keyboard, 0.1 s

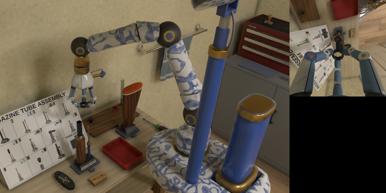R -203 762 1097, 0 100 0, 6 0 -100, 27, tips 0 -21 146, 19 11 145, -18 10 146. Base. Camera 1095, 4 54 84, 100 -7 0

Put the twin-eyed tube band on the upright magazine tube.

> a5 f11 s11 q3 x15
